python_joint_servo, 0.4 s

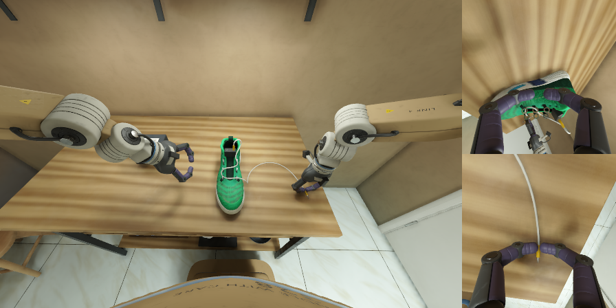R joints 104 33 -125 104 -60 3 -120, 385 -274 0, 0 0 -100, 16 -99 0, 2, tips 0 -9 130, 0 9 131. L joints 112 37 -121 122 -36 -16 -17, 428 130 102, 39 -43 -82, 90 0 43, 13, tips 0 15 130, 0 -14 130. Torso joints 452. Base. Head 0 48. Camera 105 0 519, 67 0 -75, 0 -100 0
right.servo_j([1.823, 0.577, -2.188, 1.812, -1.045, 0.060, -2.103])
right.gripper.move(0.002)
right.move_thumb(0.000, -0.009, 0.130)
right.move_index(0.000, 0.009, 0.131)
left.servo_j([1.956, 0.653, -2.114, 2.137, -0.632, -0.272, -0.304])
left.gripper.move(0.013)
left.move_thumb(0.000, 0.015, 0.130)
left.move_index(0.000, -0.014, 0.130)
torso.move(0.452)
base.move(0.000, 0.000, 0.000)
head.move(-0.002, 0.837)

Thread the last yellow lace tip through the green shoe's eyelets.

right.servo_j([1.821, 0.577, -2.188, 1.812, -1.045, 0.059, -2.103])
right.gripper.move(0.000)
right.move_thumb(0.000, -0.007, 0.128)
right.move_index(0.000, 0.004, 0.128)
left.move_thumb(0.000, 0.016, 0.129)
left.move_index(0.000, -0.015, 0.130)
head.move(-0.002, 0.835)
